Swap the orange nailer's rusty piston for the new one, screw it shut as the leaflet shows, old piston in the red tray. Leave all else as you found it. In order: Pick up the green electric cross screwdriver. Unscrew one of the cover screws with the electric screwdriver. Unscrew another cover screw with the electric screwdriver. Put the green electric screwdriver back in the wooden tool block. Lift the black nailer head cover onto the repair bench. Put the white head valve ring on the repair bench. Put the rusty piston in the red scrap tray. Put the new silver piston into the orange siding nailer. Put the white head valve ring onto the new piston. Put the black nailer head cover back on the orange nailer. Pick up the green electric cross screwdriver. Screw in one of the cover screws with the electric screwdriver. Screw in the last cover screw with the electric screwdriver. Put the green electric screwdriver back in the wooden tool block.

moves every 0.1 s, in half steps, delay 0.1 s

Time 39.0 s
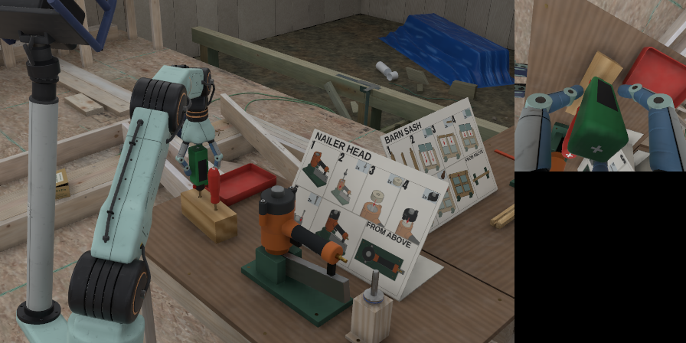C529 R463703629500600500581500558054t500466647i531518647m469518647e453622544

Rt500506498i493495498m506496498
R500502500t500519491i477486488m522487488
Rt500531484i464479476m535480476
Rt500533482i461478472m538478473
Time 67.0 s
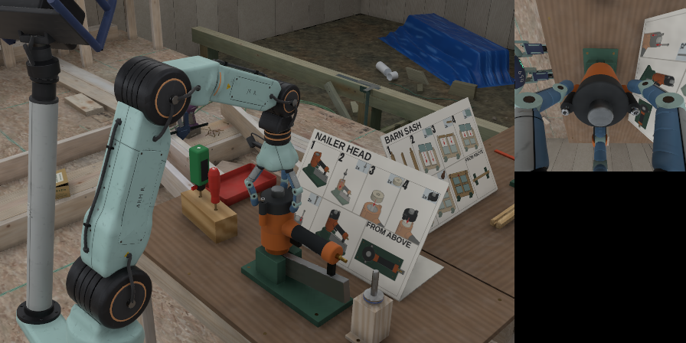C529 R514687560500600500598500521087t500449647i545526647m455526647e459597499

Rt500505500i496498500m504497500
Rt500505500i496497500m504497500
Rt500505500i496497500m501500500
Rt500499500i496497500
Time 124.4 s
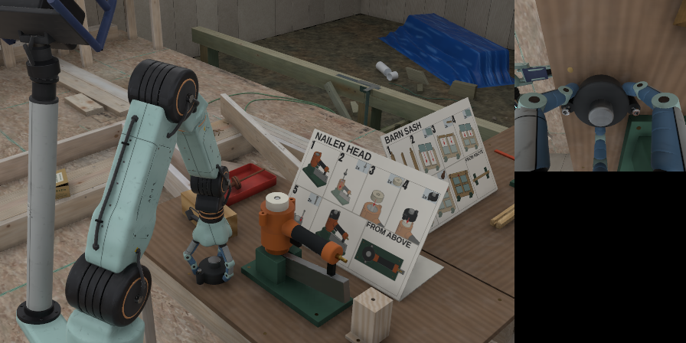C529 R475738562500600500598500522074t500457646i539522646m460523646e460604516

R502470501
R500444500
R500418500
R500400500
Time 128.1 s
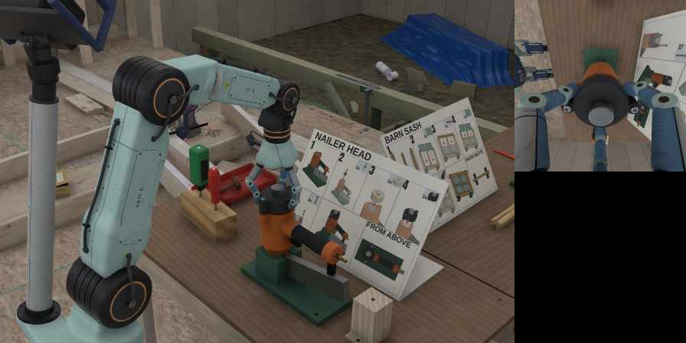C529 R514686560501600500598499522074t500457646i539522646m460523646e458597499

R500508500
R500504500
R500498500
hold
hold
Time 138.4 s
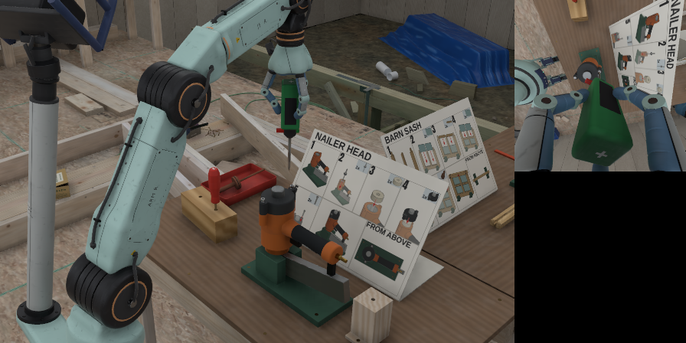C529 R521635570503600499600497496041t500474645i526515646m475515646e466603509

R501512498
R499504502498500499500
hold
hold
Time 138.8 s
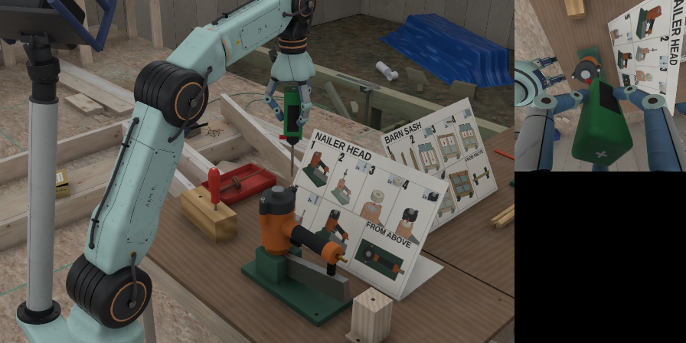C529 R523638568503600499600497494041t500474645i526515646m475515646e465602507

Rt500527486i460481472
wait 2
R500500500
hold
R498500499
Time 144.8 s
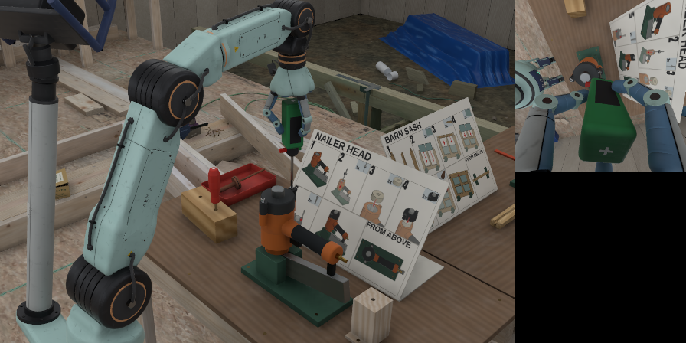C529 R522646567503600500600497496041t500475645i535507645m486521644e463600505

R500500500t501523489i446498470m524467475
Rt501523489i445499469m524466475
Rt502523489m524465475
R500500500500502500500t502523489i445500469m523465475
R500500500500496500500t502524489m523464475
R500500500501488498500t502524488m522464475
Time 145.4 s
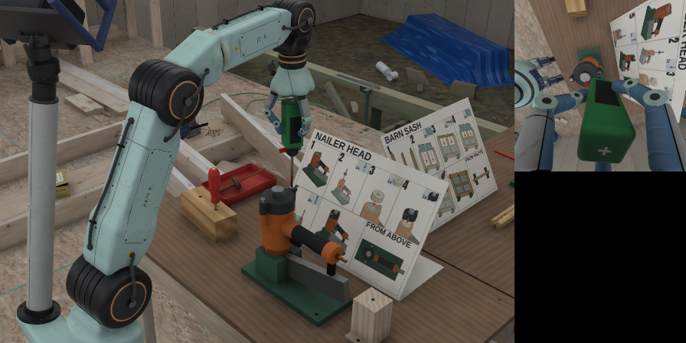C529 R522646567502600500600498497041t500474645i534508645m484519644e463600505

R500500500501480498500t502524488
R501500498498472499500t502525488
R501500498498468499500t502525488
R501500498501468498500t502525487i450495470
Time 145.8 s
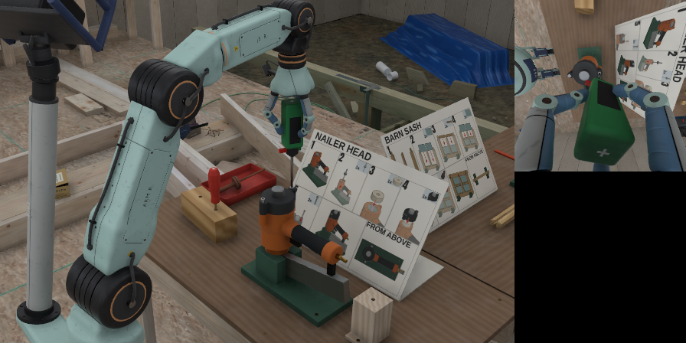C529 R522646568503600500599497516040t500474645i529513645m478516645e463600505

R502500496503468499500t502525488m532471474
R502498496500472500500t502524488i455488469m536477474
R504498497500480500500t502522489i458484470m539483475
R504496497501490498500t502522489i461481470m540485475
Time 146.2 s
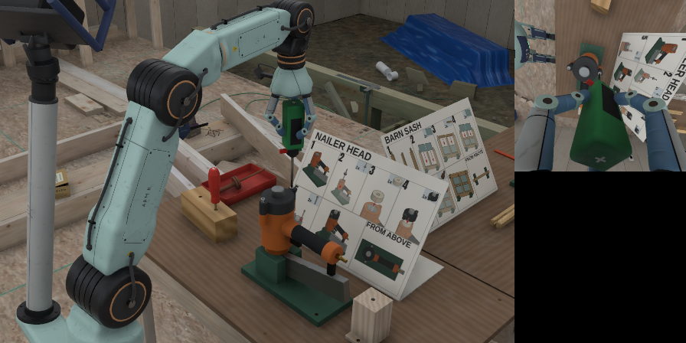C529 R522646568503600500591498542039t500476644i519521644m470504645e463600505

R504492497501498498500t502522490i463479471m542488476
R503484499t502521490i464478471m543489475
R501472498t501521490i465477471m544491475
R490452488t500526485i472472477m544490474
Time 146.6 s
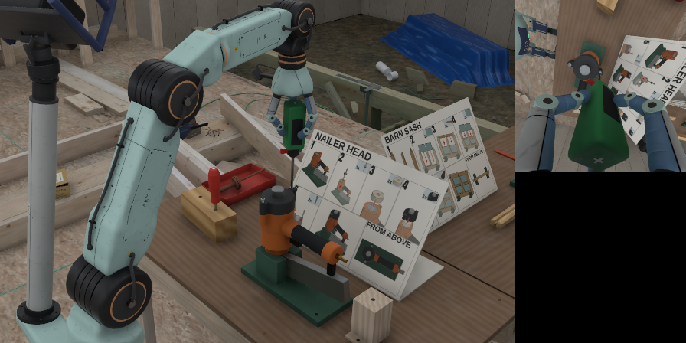C529 R522646567502600500588498548039t500476644i517521644m469503645e463600505

R474436476501502498500
R451458460t500525486i476470479m546491474
R432486444498500499500
R432502444
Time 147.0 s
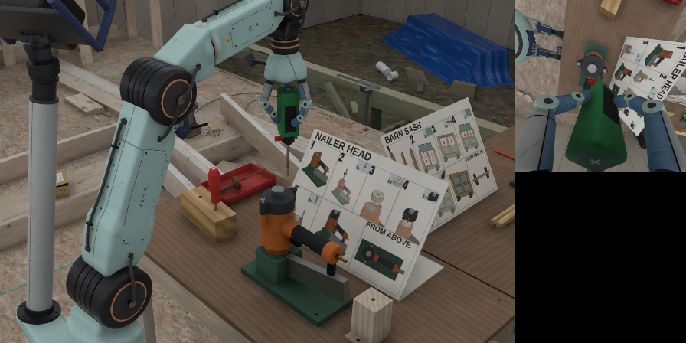C529 R517636562503600501588497547038t500477644i516521643m468503645e459597500

R449508459497500501500i472473477m544490474
R473510478
R492510494
R498506499
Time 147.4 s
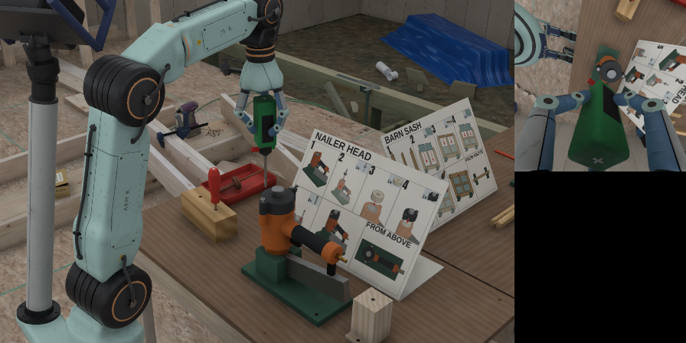C529 R506638553503600499588497547038t500477644i518520644m469504645e449593489

R500502500
Ri470474476m543488474
hold
hold
R497504501498500499500
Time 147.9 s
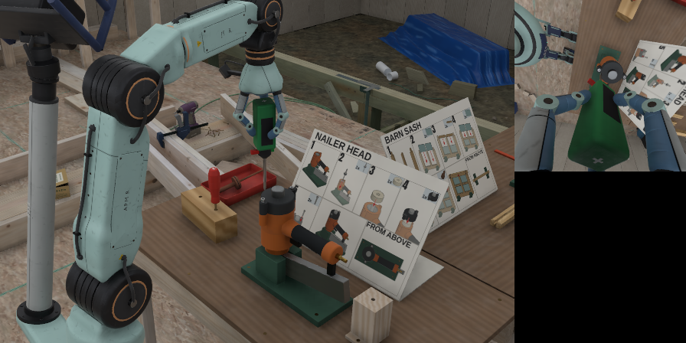C529 R506639553503600499588498547038t500477644i518520644m469504645e448593488

R496510500496500500500
R496512500
R496514500497500501500i470475477
R496512498
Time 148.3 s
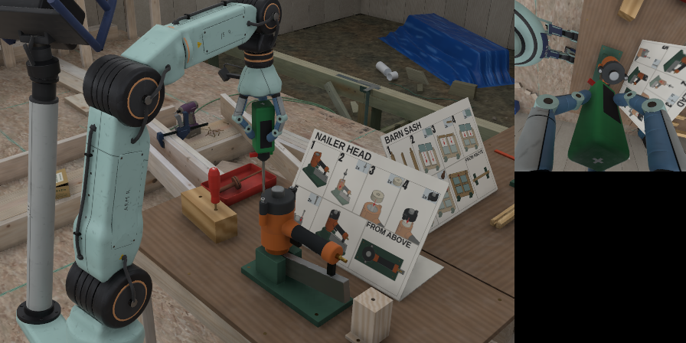C529 R505641553503600497588499547038t500477644i518520644m469504645e449593489

R498508499
R500502500
hold
hold
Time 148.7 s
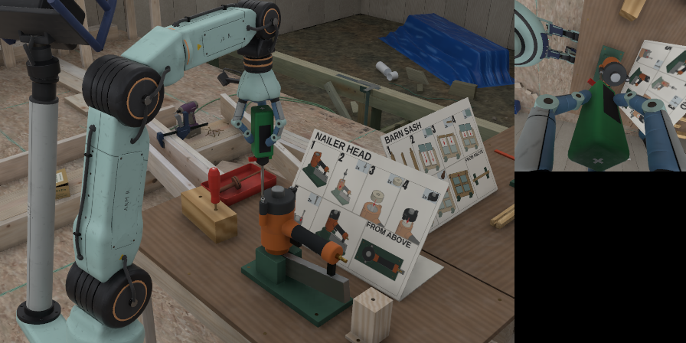C529 R504643553503600497588499547038t500477644i518521644m469504645e448593488

R500502500
R498506499
R498506499i469475477m543487474
R500504500
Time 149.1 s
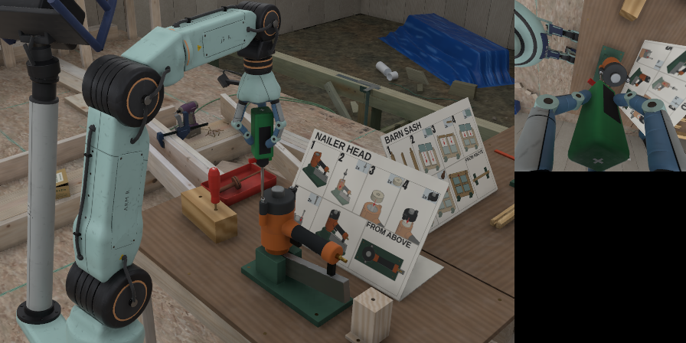C529 R504644553503600496588499547038t500477644i518521644m469504645e448593488

R500502500
R500502500498500499500
hold
R500502500500500500500
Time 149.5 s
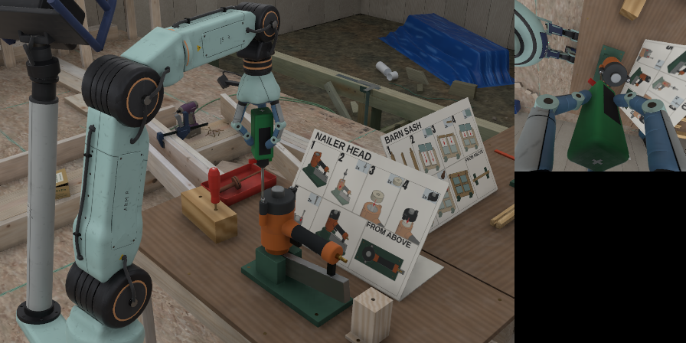C529 R504645553503600496588499547038t500477644i517521644m469504645e448593488

hold
R500506500
R500510500
R500510500
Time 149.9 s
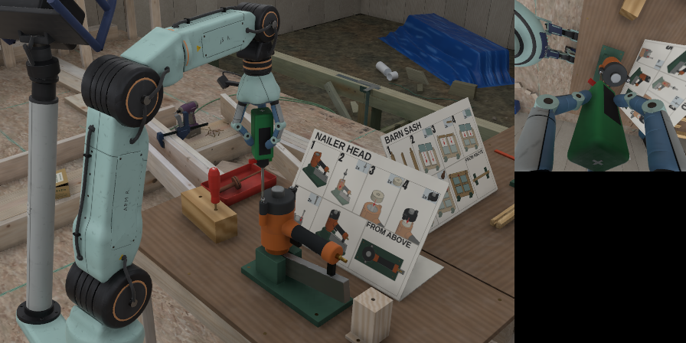C529 R504645553503600496588499547038t500477644i517522644m469504645e448593488

R500512500
hold
hold
hold
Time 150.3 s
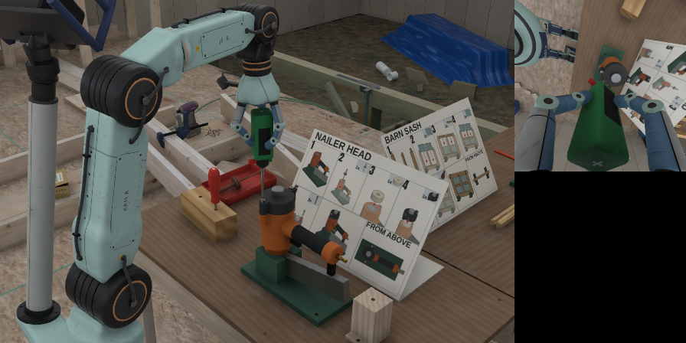C529 R504645553504600496588499547038t500478644i516522643m468503645e448593488

Rt500523487m544489473
hold
R501512503
hold
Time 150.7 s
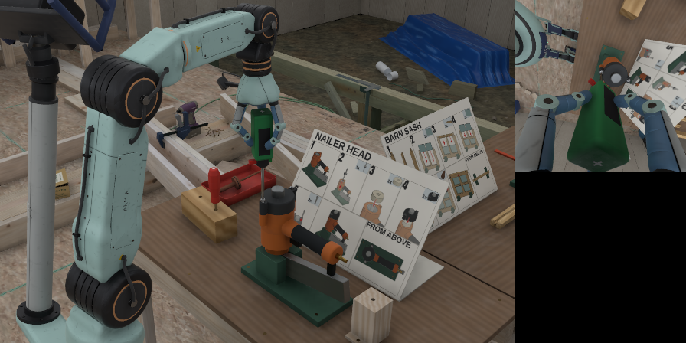C529 R504645553504600496588499547038t500477643i516522643m469503645e448593488

R502510501500502500500
hold
R500510500
R500512500499500502500
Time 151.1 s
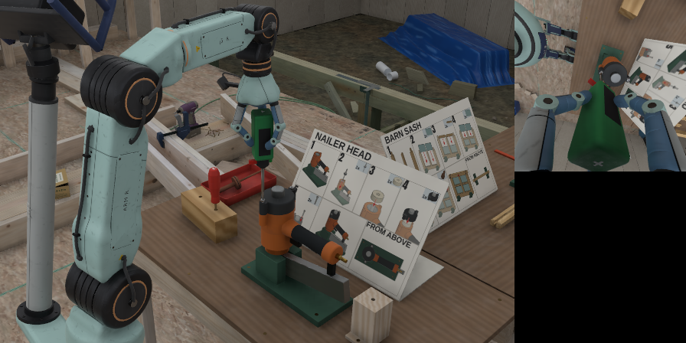C529 R504645553504600497589498546038t500477643i516522643m469503645e448593488

hold
hold
hold
Rt500523488i471473477m545490474
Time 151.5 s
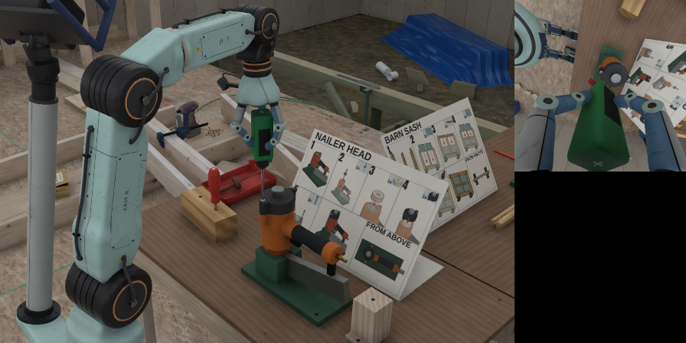C529 R504646553504600497589498546038t500477643i516522643m469503645e448593488

hold
hold
R502512501
hold
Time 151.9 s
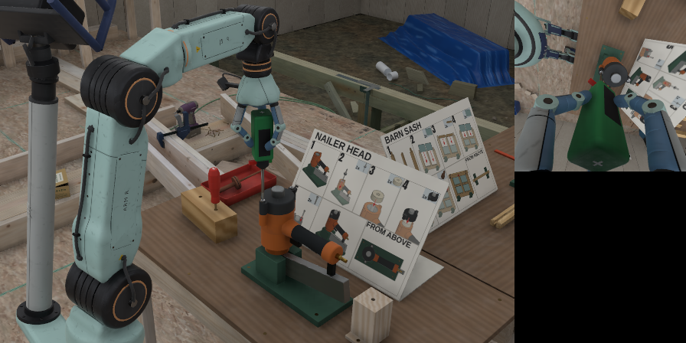C529 R504646553504600497589498546038t500477643i516522643m469503645e448593488

hold
hold
hold
hold
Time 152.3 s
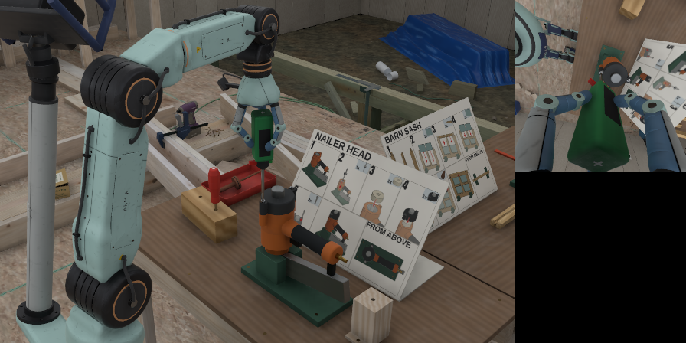C529 R504646553504600496589498546038t500477643i516522643m469503645e448593488

R499510502
R499512502500502500500
hold
R502510501
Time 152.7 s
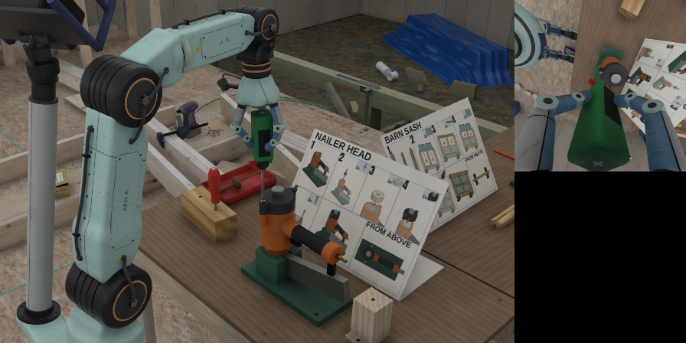C529 R504646553504600497589498546038t500477643i516522643m469503645e448593488

R502510501499500502500
hold
hold
R499512502i464480476m540485475
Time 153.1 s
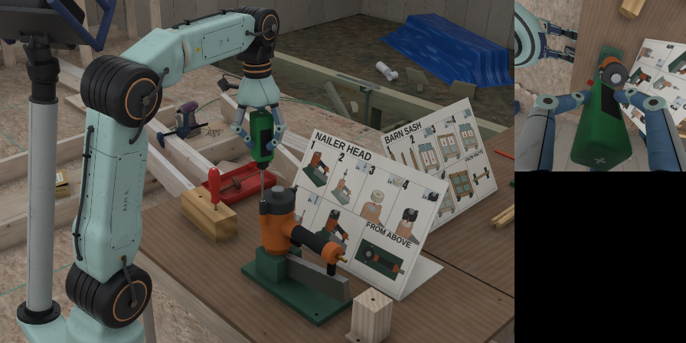C529 R504646553504600497589498546038t500477644i524517644m473509645e448593488

Ri459484475m536480475
R499510502t501523488i453490474m530475476
Rt501522489i448495473m526470476
R502510501497506501500t501522489i447496472m525469476
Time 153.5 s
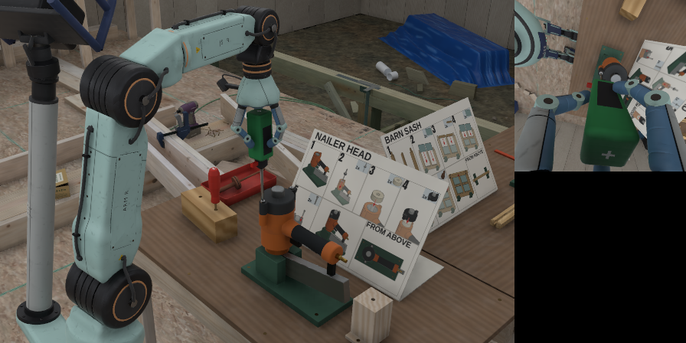C529 R504646553503600497588498547038t500478644i534509645m482515644e448593488

R500498500500500500500t501522489i446497471m525468475
Rt502522489i446499471m525467475
Rt502522488m525467474
Rt502522488m525467474
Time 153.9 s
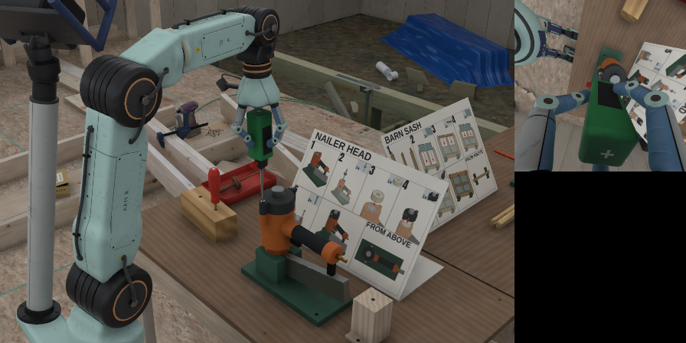C529 R504646553503600498587498550038t500477644i532511645m480513644e448593487

Rt502522488m525467474
Rt502523488m524467474
Rt502523488m524467475
Rt503522488i451493471m527475477
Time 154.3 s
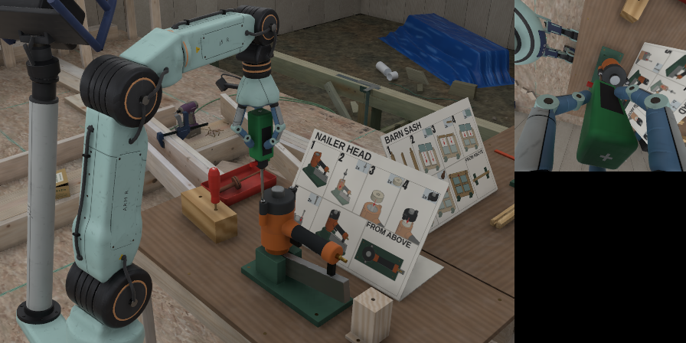C529 R504646553503600498586498550037t500478643i526518645m474501643e448593488

Rt503520489i454490472m529483481
Rt503520489m530486481
Rt503520490m530487482
R504498497498504499500t503519489m531487481
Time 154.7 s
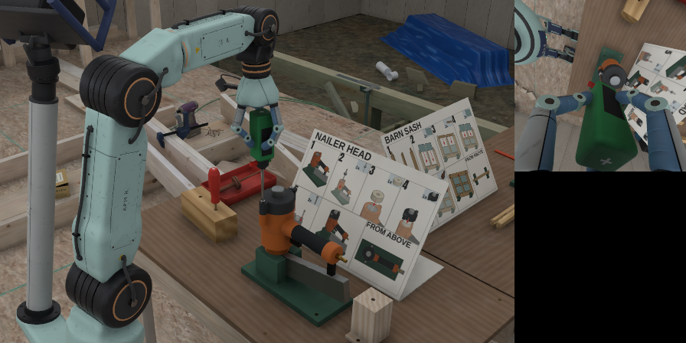C529 R504646553503600498586499551037t500480643i523521644m472497642e448593487

R504498497498498499500t503519489
R504498497500488500500t503519490m532487481
R504498497501480498500t503518490i457486471m532488481
R504496497501476498500t503518491i457483470m533490482
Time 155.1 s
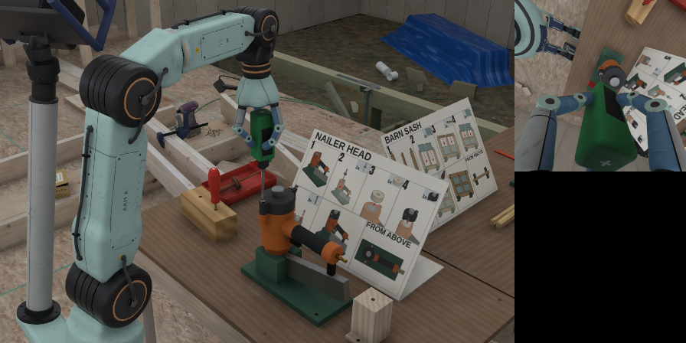C529 R504646553503600498580499559037t500481643i520524644m471496642e448593487

R505496498500476500500t503518491i459481470m534492482
R505494498500482500500t503517491i462479470m535494482
R504494500501490498500t503516491i464477471m536496483
R503490499t503516491i465474471m537497483
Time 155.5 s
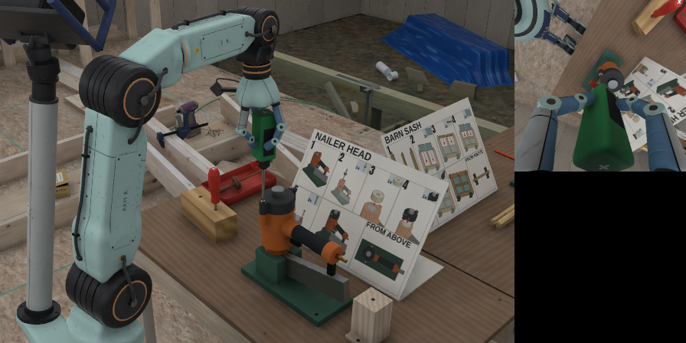C529 R504647553503600498568500573037t500482642i513528642m470494642e447593487

R502482501t503515491m537498483
R498466504t503515492i466472470m537499483
R491454513t500519489i476466478m542500479
R468474538i479465479m541501480
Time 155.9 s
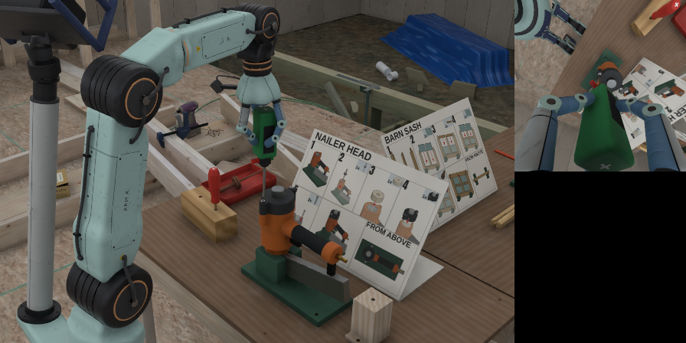C529 R504643554503600499568499574036t500483642i510529643m471492642e448593487

R449522566t500516491i480466481m539502482
R442540581t500516491i480468481m538503483
R439542582500498500500t500515491i479469481m537503484
R439544579
